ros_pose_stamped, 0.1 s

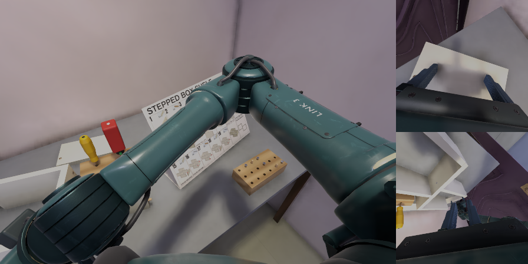R 273 179 256, 25 68 -69, -84 51 20, 23. L 572 567 34, 32 42 -85, 81 -59 1, 109. Base. Head -22 42. Camera 106 -33 578, 69 -28 -67, -37 -93 0
right_pose: {position: {x: 0.2735, y: 0.1793, z: 0.2560}, orientation: {x: -0.416, y: 0.819, z: 0.268, w: 0.292}}
right_gripper: {position: 0.0230}
left_pose: {position: {x: 0.5716, y: 0.5667, z: 0.0339}, orientation: {x: -0.858, y: -0.436, z: -0.246, w: 0.119}}
left_gripper: {position: 0.1094}
base: {forward: 0.0000, left: 0.0000, turn_left: 0.000}
head: {pan: -0.382, tilt: 0.733}

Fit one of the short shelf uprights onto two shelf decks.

right_pose: {position: {x: 0.2741, y: 0.1803, z: 0.2557}, orientation: {x: -0.416, y: 0.819, z: 0.268, w: 0.291}}
left_pose: {position: {x: 0.5493, y: 0.5621, z: 0.0253}, orientation: {x: -0.821, y: -0.513, z: -0.219, w: 0.120}}
left_gripper: {position: 0.1096}
base: {forward: -0.0001, left: 0.0000, turn_left: 0.000}
